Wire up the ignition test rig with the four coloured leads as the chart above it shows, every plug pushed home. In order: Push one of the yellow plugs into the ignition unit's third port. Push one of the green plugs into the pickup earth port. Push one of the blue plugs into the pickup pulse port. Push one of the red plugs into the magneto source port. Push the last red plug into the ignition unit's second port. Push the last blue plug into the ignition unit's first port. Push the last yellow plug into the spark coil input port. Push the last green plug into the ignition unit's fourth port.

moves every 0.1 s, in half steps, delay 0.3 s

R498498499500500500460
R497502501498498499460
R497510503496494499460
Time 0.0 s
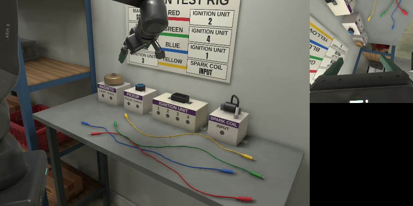C521 R481545487468558575427535442110e424465411

R495522509493486495500
R492532514489474494460
R490542520485464490460
R489550524480454484471
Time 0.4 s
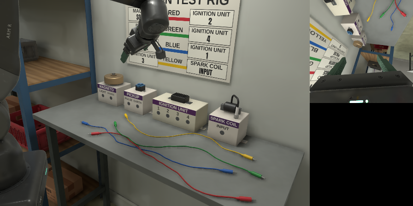C521 R481547488466560572429534439082e425466411

R488552525478448479500
R489552524479446477500
R487550523484446475500
R487550523487446473500
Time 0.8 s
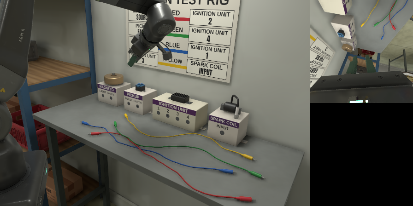C521 R479556493454572552454531417024e432470420

R487552523489444472500
R489552524492444469500
R489552524497444469500
R490550522501444468500
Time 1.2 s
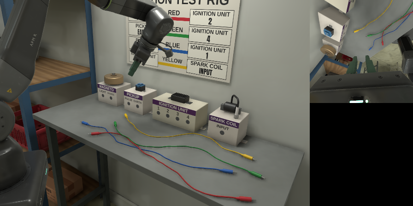C521 R477568498454586523496524403024e436476434

R490552522505444470500
R490552522509444471500
R488552521511442472500
R489550524515442471500
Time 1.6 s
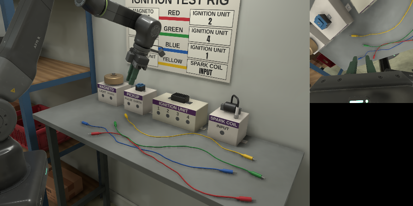C521 R475579504469595505542518411024e433480444

R489550524519442473500
R490550522522442476500
R490550522523440479500
R489550524526440482500
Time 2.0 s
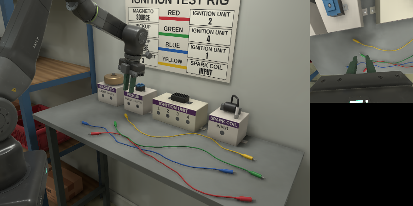C521 R473591509487599504578513439024e429481449

R489552524529440485500
R490552522530440488500
R490546520527444491500
R493540519526450495500
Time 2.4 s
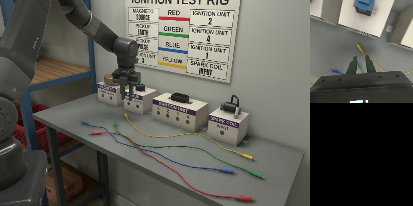C521 R471603515497598519598507482024e426482452

R492532514520460497500
R495520509513474499500
R497508503506486500500
R498502499
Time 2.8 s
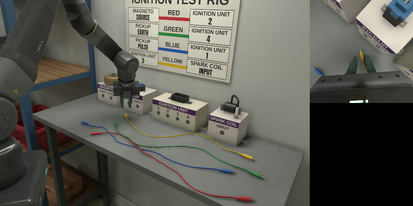C521 R469613519491593536598501521024e431486455

hold
hold
hold
hold
